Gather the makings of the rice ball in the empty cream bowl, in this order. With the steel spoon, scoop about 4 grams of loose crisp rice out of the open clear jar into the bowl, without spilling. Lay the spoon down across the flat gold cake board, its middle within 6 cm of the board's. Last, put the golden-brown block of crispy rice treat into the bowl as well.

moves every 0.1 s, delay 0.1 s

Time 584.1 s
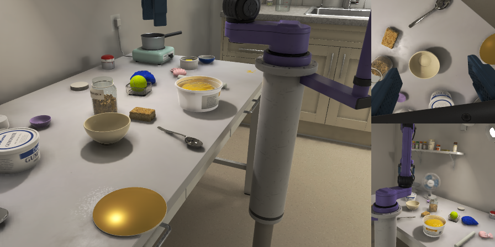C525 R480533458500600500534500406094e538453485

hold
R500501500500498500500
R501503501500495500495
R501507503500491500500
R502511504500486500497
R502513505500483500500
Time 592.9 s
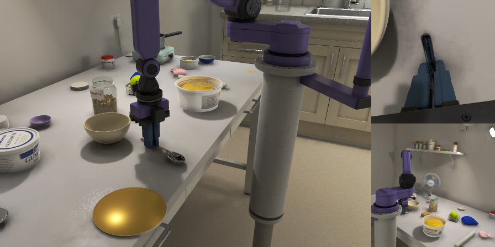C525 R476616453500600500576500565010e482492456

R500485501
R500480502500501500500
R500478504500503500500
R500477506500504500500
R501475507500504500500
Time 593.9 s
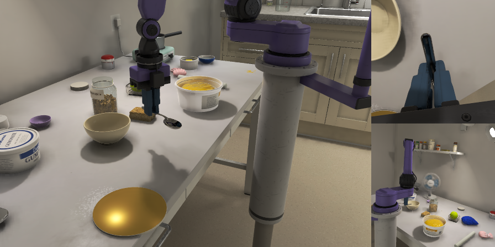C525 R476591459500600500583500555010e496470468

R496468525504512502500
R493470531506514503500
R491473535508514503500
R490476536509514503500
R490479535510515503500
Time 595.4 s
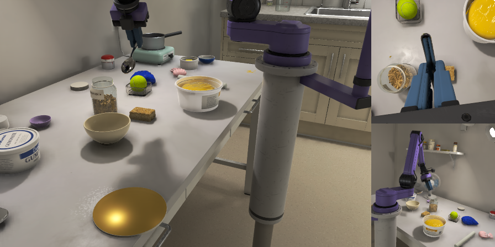C525 R462556508509588548598500481010e506460485

R483491523512513497500
R481492522511513497500
R480494522511512496500
R478500521511510495500
R477508520510507495500
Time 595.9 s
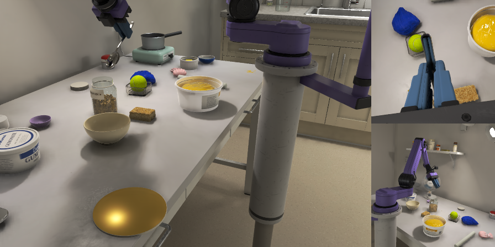C525 R453551520529574560590500457010e491470486

R481511515508504497500
R487510510505501498500
R493506505
R497503501
R499501500
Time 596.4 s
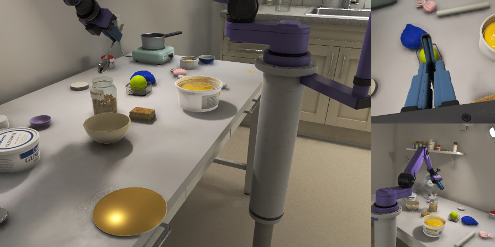C525 R444556528538564566587500450010e479482488

hold
hold
R500499499502500499500
R498497497505500498500
R496495494508500496500
R495493492512500493500
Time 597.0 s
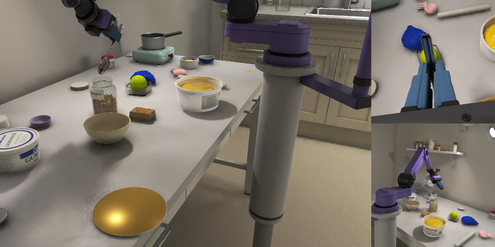C525 R444555527539562569587500451010e478483487

R494492490515500492500
R493493488516500491500
R493496488516500491500
R492499487516500491500
R492506488515500492500
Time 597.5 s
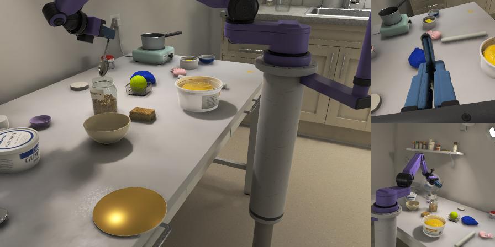C525 R440552522547535581587500450010e470495478

R494515489512500494500
R496523493508500496500
R497527496505500497500
R499528499
R501527500
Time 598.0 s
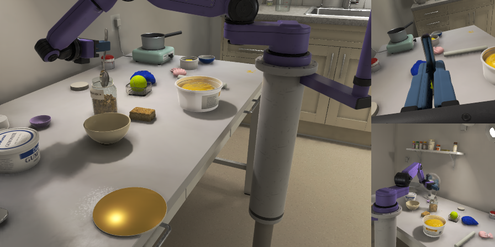C525 R437561517550512586587500450010e464515472

R501526502498499501500
R501524502497500502500
R501520503494500504500
R501518502490500505500
R501514502487500507500
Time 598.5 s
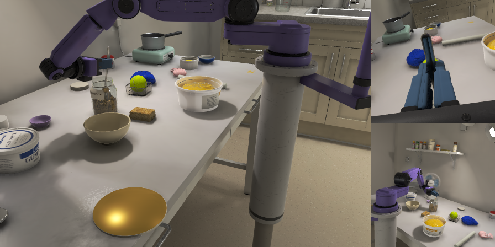C525 R437575518549517585587500450010e463523473

R501509501485500508500e505476511
R501504503484500509500
R503500505484500509500
R505496508484500508500
R506495510485500508500
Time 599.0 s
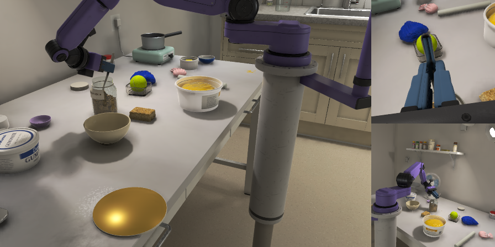C525 R438579519544544578587500451010e466509479

R506496511485500508500
R506497512485500508500
R507497512487501508500
R507497511489501506500
R506495511490500505500
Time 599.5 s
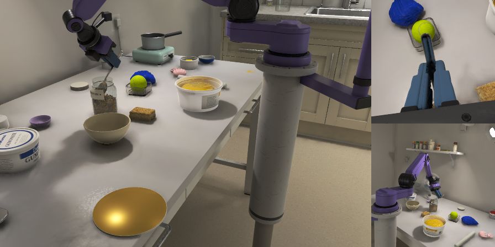C525 R442577525534572560587501450010e474491489

R505493511492500504500
R505496510491500505500
R505501509488500507500
R505506508485500508500
R504509506484500508500
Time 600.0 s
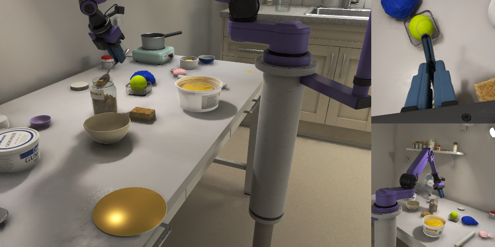C525 R445575531525586545587500450010e482482498

R503510505484500508500
R502510505484500509500e510493518
R502510504484500509500e508494517
R502509503484500509500e508497518
R502509503484500509500e508499520
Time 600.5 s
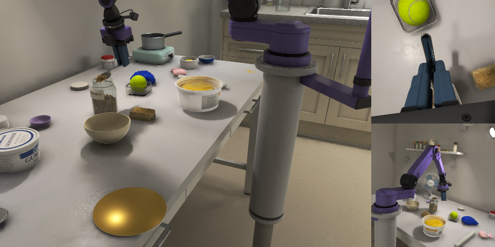C525 R447581534510598516587500450010e488478509

R502508503484500509500e507502520
R501507502484500509500e506503520
R500506501484500508500e506505520
R500505501487500507500e504506517
R500503500491500506500
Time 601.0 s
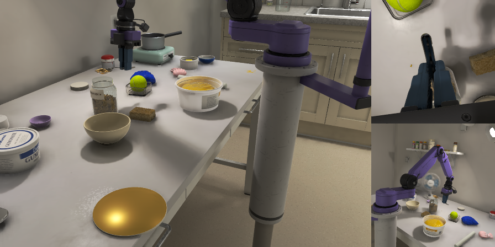C525 R447585535494599489587500450010e492479520

R500502499495500503500
R500501500498500501500
hold
hold
hold
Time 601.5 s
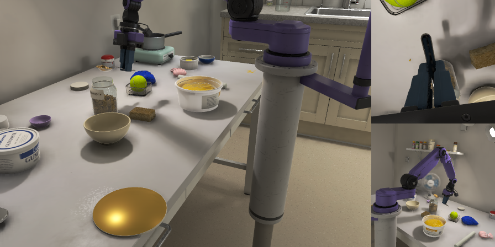C525 R447586535487597478587500450010e493481523

hold
hold
hold
R500499499
R501497496
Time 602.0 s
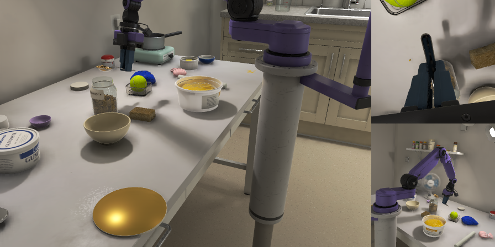C525 R447586535487597478587500450010e493481523

R503495492
R505492484
R506489476501498499500
R506491468502495499500
R506495462502492499500
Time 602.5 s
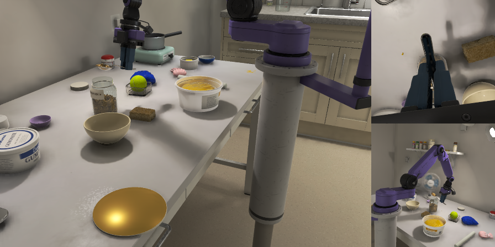C525 R449582528488597478587500451010e494476518

R504499459502489499500
R501502458503487498500
R500505458505487498500
R500507460507487498500
R499510467510489498500
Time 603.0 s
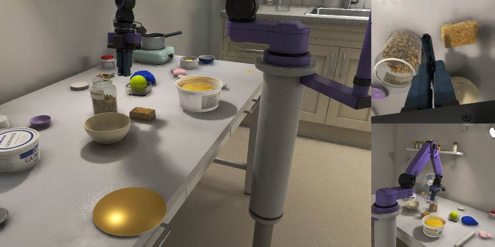C525 R451582508494598482595500468010e491472503

R499512476513492497500
R500512487516496496500
R500509495517498497500
R500505498517499498500
R500501498518500497500
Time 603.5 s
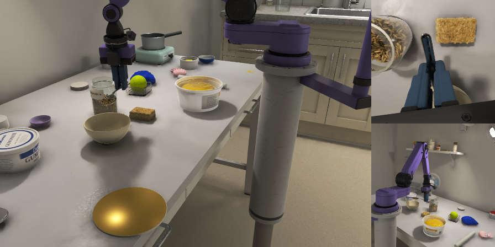C525 R450588495502600508599500483010e485474486

R499497498518501497500
R499494497518501498500
R499492495518500498500
R499491494518500497500
R499491493517500497500
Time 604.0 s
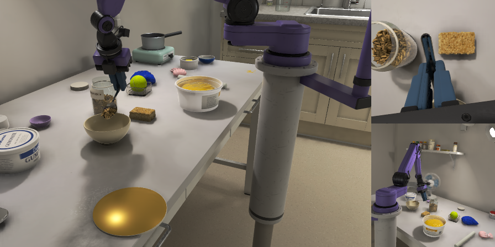C525 R450586493507591541599500483010e481477471

R498490491517500497500
R498489490518500497500
R498489489518500497500
R498490488518500498500
R498489488518500498500
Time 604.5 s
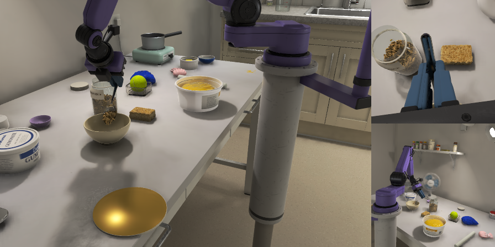C525 R449581488512571569598500483010e477483457

R498489487517500497500
R498489486517500497500
R498489485518500497500
R498489484518500497500
R497489483517500497500
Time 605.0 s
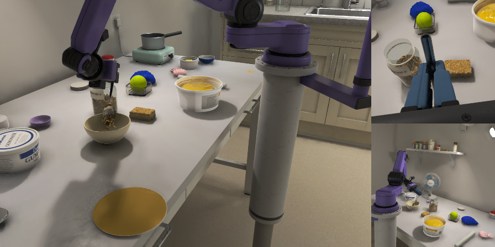C525 R448575481515547587598500482010e474494443

R497489483517500497500
R497490483518500497500
R497490483518499497500
R498491484515499498500
R499493486513500498500
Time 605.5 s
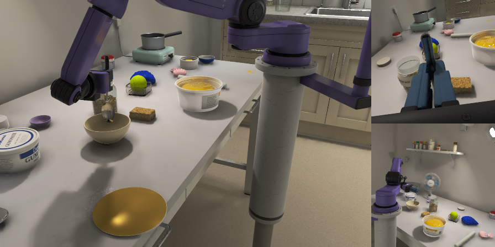C525 R446569472517514597598500482010e472509433

R499496490509500498500
R499498495505500499500
R499499498503500500500
hold
hold
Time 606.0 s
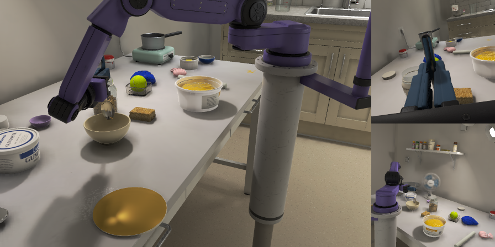C525 R445566466517495598599500483010e472516429

hold
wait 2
R501495502498500500500
R501489505496500500500
R501481508493500501500
R502473512490501502500
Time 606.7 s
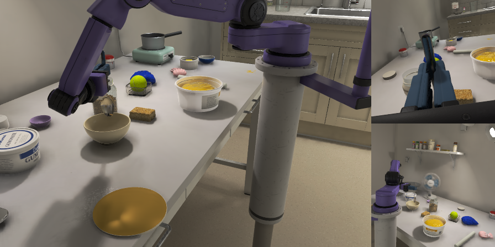C525 R445563467517499599599500483010e473512430

R502466517487501502500
R501464522485502502500
R499467530487504503500
R497472537489506503500
R495481544492508501500
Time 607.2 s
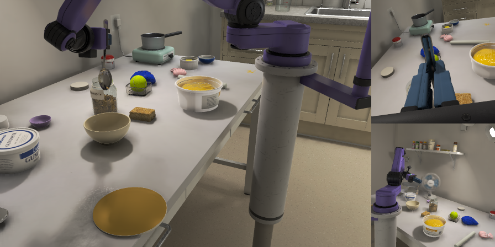C525 R446545480521524595598501479010e479486442

R493488548495509501500
R492493550498510501500
R491497550499511500500
R490501550501511500500
R490505546502510499500
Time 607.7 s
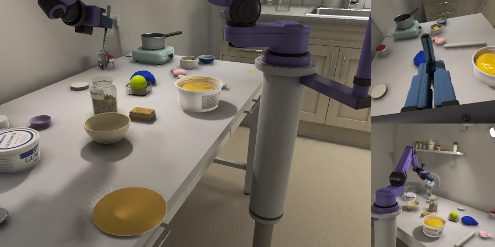C525 R442540507538532587592500460010e476483462

R490514531505508498500
R491521515508505496500
R494519504507502496500
R497513499505500498500
R498506497
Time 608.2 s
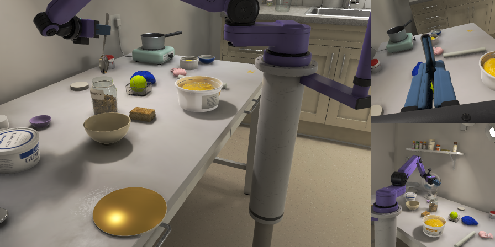C525 R438548519549521585587500450010e467499471

hold
hold
hold
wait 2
R499506499501500499500
R499513499
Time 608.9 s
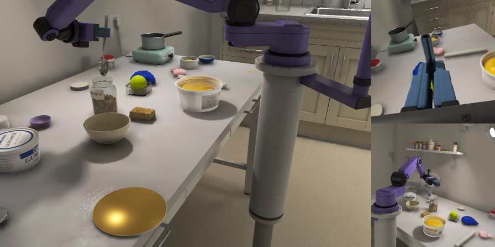C525 R438549518548519585587500451010e466501471

R499521498502500499500
R499526497503500499500
R499528498502500499500
R499528499501500499500
R500527500500500500500
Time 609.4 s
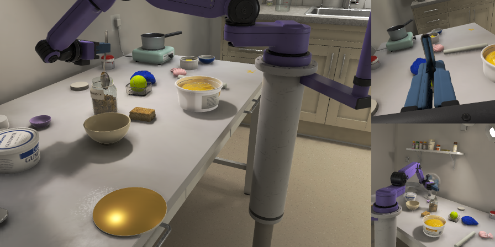C525 R437563517549515586587500450010e463512470

R501525501499500501500
R501523503497500502500
R501521503495500502500
R501517502491500505500
R501514502487500507500
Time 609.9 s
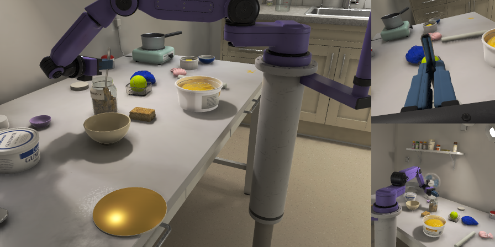C525 R437576518549521585587500450010e462521470

R501509502485500508500
R501505502485500508500
R502500504484500509500
R504497508484500509500
R506495510485500508500
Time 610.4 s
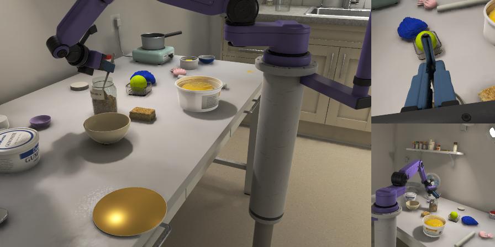C525 R438579520542551575587500450010e464507475

R507495511486500508500
R506497511486500508500
R506498512486500507500
R506497512488500506500
R506495511490501505500
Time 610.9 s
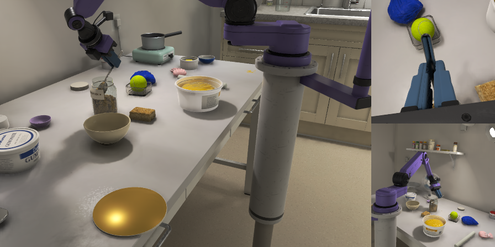C525 R442577525534573559587500451010e472490484

R506494510492501504500
R506495509492500505500
R505500508489500506500
R504504508486500507500
R504508507485500508500
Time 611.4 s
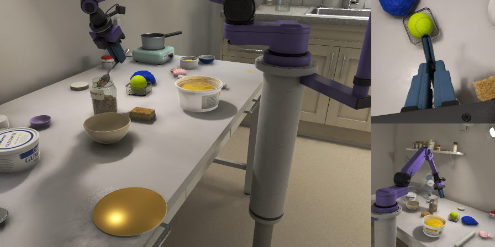C525 R445575531524587542587500450010e479481492

R503510506484500509500
R503510505484500509500
R502509505485500509500
R502510504485500508500
R502509503484500508500
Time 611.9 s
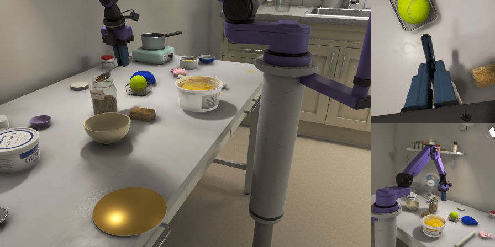C525 R447580534510598517587500450010e486478504

R502508502484500509500
R501507502484500509500
R501507502484500509500
R500506501486500508500
R500504500489500506500
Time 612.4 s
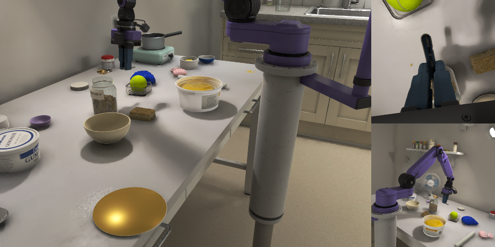C525 R447585535493599487587500450010e491479517

R500502499492500504500
hold
R500500500499500501500
hold
hold
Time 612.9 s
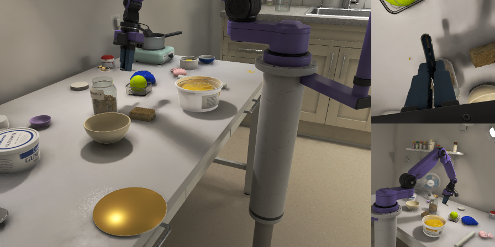C525 R447586535486596476587500450010e492481522

hold
hold
hold
hold
R501498496
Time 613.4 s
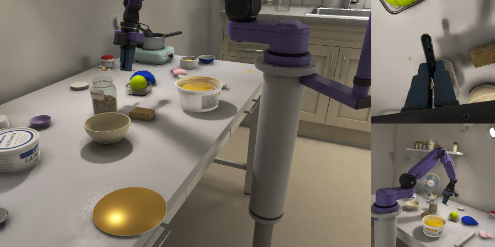C525 R447586535486596476587500450010e492481522

R502495491
R504491483
R507489476500498500500
R507491468500495500500
R505495462501492499500
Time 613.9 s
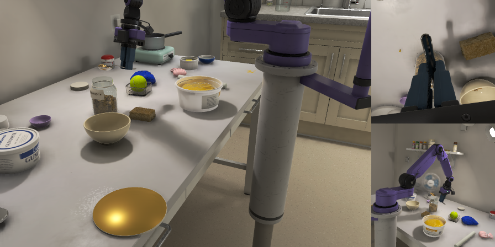C525 R450582526486596476588500452010e494476517

R503499459502489499500
R502502458503487498500
R501506458505486498500
R500508460507487498500
R500510467510489497500
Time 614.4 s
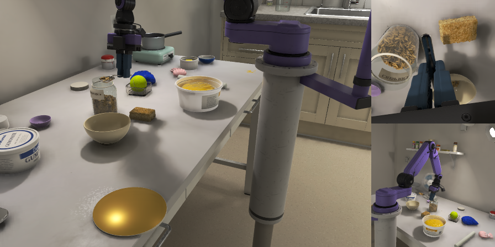C525 R451583503494598480596500473010e491472503

R500511477513492497500
R500511487516496497500
R499509495517499497500
R499505498517500497500
R500501498518500498500
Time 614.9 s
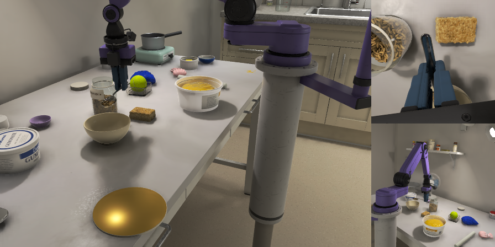C525 R450589494502600508598499483010e485474486

R500497498518500498500
R499494496518500497500
R498492495518500497500
R498491494518500497500
R499491493517500497500
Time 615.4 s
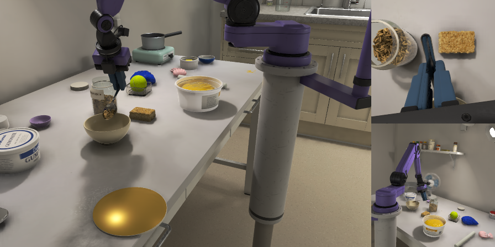C525 R450586492507591541599500483010e481476471

R499490492517500498500
R499490490518500498500
R498489489518500497500
R498489489518500497500
R498489488517500497500
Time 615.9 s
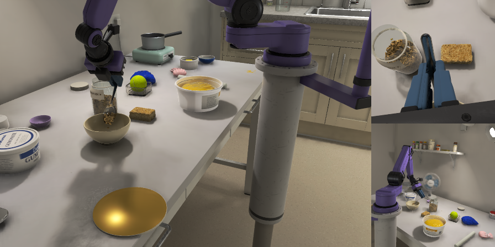C525 R449580487512572569599500483010e478482457

R498489486517500497500
R498489486518500497500
R497489485518500497500
R497489484517500497500
R498489483517500498500
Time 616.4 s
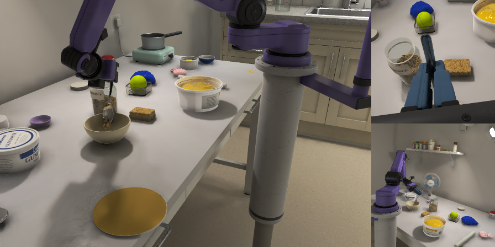C525 R447574479516544588598500483010e475492443

R498490483518500498500
R497490483518500497500
R497490483517500497500
R498491484515499497500
R498493486513500498500
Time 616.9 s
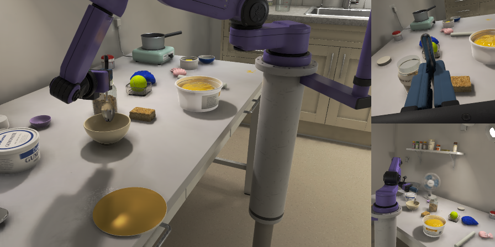C525 R446569471517515597598500482010e473506432

R498496490509500499500
R499498494506500499500
hold
hold
hold
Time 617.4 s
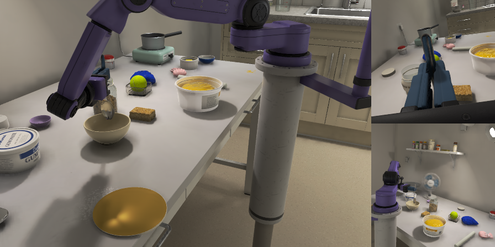C525 R445567466517499598598500483010e473514428

R500495502498500500500
R501489505496500501500
R502480508493500501500
R502472512490500502500
R501467517487501502500
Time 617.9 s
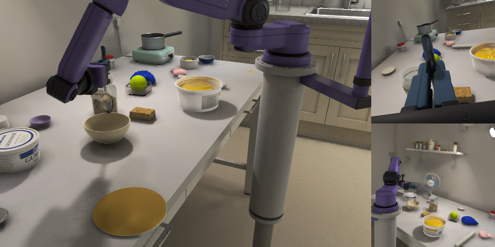C525 R446560469517508598599500483010e474506430

R501464522486502502500
R500467530487504502500
R498473537489506502500
R495481544492508502500
R493488548495509502500
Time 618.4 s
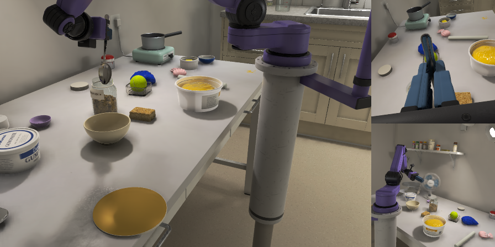C525 R446543485523532592597500476010e481482445

R492493550498510501500
R491497551499511500500
R490501550500511500500
R490505546502511499500
R490514531506508498500
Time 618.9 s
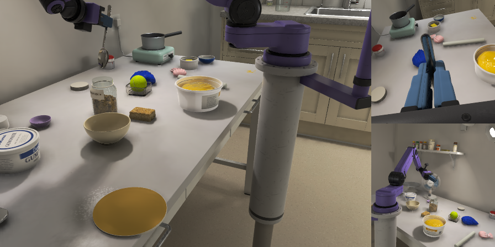C525 R441541512541535584590500456010e476484465

R491521516508505496500
R494519503507502496500
R496513498505500498500
hold
hold
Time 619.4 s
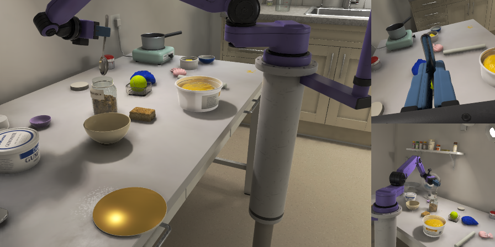C525 R438549518548523584587500450010e467499470

R500500500
hold
R500501500
R500506499501500499500
R499512498
R498519497502500499500
